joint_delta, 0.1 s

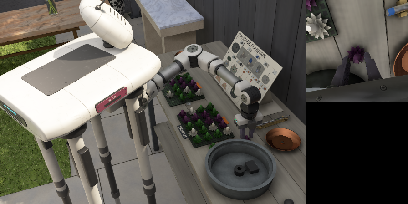R joints 4 101 94 105 79 84 15, 516 -407 864, -1 1 -100, 85 -52 -1, 30. Torso joints 575. Base. Camera -524 -981 1959, 53 60 -60, 69 -72 -10

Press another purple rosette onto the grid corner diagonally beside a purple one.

R498499502503503497500500 B500500500
